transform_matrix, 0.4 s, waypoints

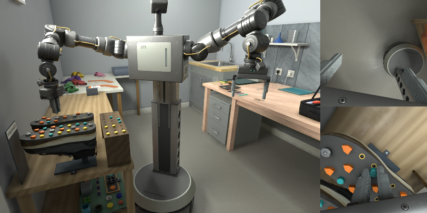R 546 -376 223, 0 0 -100, -100 -8 0, 13. L 366 516 328, 0 0 -100, 0 -100 0, 110. Base. Camera 1236 421 569, -89 -31 -34, -33 95 -1
right matrix: 0.076 -0.997 0.003 0.546 -0.997 -0.075 0.002 -0.376 -0.002 -0.004 -1.000 0.223; gripper: 0.013
left matrix: 1.000 0.000 0.000 0.366 0.000 -1.000 0.000 0.516 0.000 0.000 -1.000 0.328; gripper: 0.110
base: 0.000 0.000 0.000

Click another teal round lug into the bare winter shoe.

right matrix: 0.076 -0.997 0.004 0.546 -0.997 -0.076 0.003 -0.376 -0.003 -0.005 -1.000 0.204; gripper: 0.000
